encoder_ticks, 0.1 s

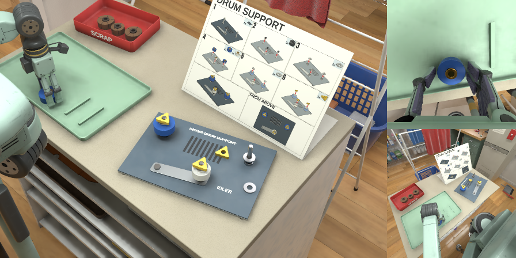R joints -115 107 65 137 61 94 -13, 444 190 28, -1 0 -100, -24 -97 0, 68. Torso joints 578. Base. Camera -75 -801 980, 52 44 -73, 65 -76 0
740,3262,2792,3605,2738,3117,1904,68,578,0,0,2048

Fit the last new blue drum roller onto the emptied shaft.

739,3259,2795,3609,2743,3114,1904,68,578,0,0,2048
